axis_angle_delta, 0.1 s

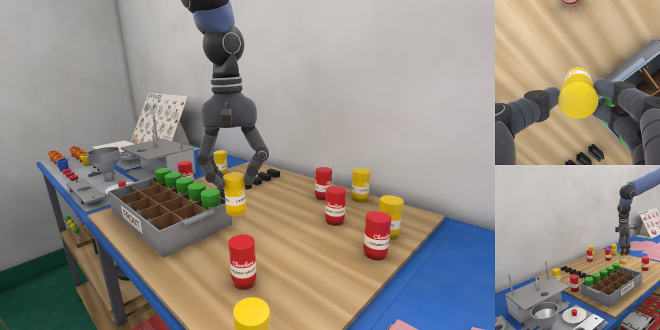R 654 -105 162, 1 0 -100, -82 57 -1, 36, tips 0 -31 176, 15 28 178, -15 28 178. Base. Camera 373 -635 388, 49 81 -32, 85 -53 -5

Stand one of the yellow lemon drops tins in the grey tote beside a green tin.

position: -3.1 2.8 3.2; rotation: -0.32 0.95 0.00 0.4; gripper: 2.2; thumb: 0.0 1.2 -0.4; index: 0.0 -1.2 -0.3; middle: 0.0 -0.9 -0.2
base: 0.0 0.0 0.0
